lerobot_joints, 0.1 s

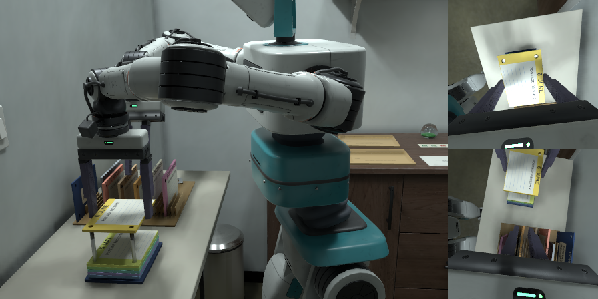R joints 105 40 -99 114 102 -66 -3, 421 -60 139, 9 33 -94, 97 -25 0, 26. L joints 108 32 -106 102 104 -81 -39, 448 126 117, 0 0 -100, 97 -25 0, 104. Torso joints 373. Base. Camera 360 1019 505, -14 -95 -29, -99 15 -3
{"right_j1.pos": 105.2, "right_j2.pos": 40.1, "right_j3.pos": -99.3, "right_j4.pos": 114.3, "right_j5.pos": 101.8, "right_j6.pos": -65.8, "right_j7.pos": -2.7, "right_grip.pos": 20, "left_j1.pos": 107.9, "left_j2.pos": 32.3, "left_j3.pos": -105.8, "left_j4.pos": 101.6, "left_j5.pos": 103.9, "left_j6.pos": -81.3, "left_j7.pos": -38.6, "left_grip.pos": 81, "t1.pos": 373.3, "forward.pos": 0.0, "left.pos": 0.0, "turn_left.pos": 0.0}

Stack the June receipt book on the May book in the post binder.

{"right_j1.pos": 104.9, "right_j2.pos": 40.1, "right_j3.pos": -99.4, "right_j4.pos": 114.1, "right_j5.pos": 101.6, "right_j6.pos": -65.7, "right_j7.pos": -2.7, "right_grip.pos": 20, "left_j1.pos": 107.8, "left_j2.pos": 32.4, "left_j3.pos": -105.8, "left_j4.pos": 101.8, "left_j5.pos": 103.7, "left_j6.pos": -81.2, "left_j7.pos": -38.6, "left_grip.pos": 78, "t1.pos": 373.3, "forward.pos": 0.0, "left.pos": 0.0, "turn_left.pos": 0.0}
